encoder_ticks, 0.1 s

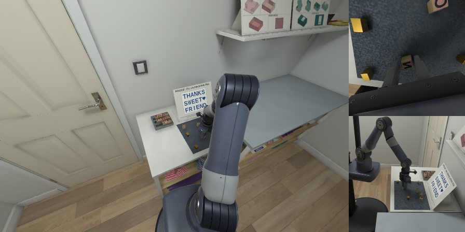R joints 19 42 94 0 43 -60, 470 -139 32, 0 0 -100, 66 -76 0, 34. Torso joints 475. Base. Camera 22 140 702, 70 -11 -70, -16 -99 0
2262,2525,3121,2049,2543,1368,34,475,0,0,2048

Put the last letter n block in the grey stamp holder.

2261,2530,3120,2049,2539,1369,0,475,0,0,2048
